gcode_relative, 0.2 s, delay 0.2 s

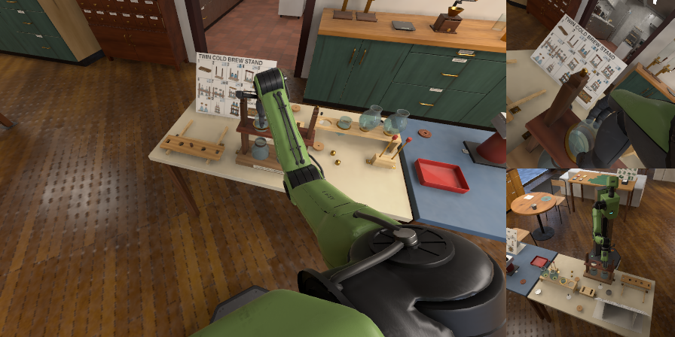R 656 -320 213, 0 0 -100, 88 -47 0, 49, tips 15 14 124, 24 78 125, 6 78 125, -10 43 56. Base. Head -25 52. Camera 118 -32 685, 56 -26 -79, -42 -91 0

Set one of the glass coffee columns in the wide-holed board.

G91 G1 X0.4 Y-0.2 Z-1.9 A0.0 B0.0 C0.0 S35.1
M100 (thumb) -1.9 -14.2 1.9
M100 (index) 0.4 7.4 0.9
M100 (middle) 0.1 5.4 1.9
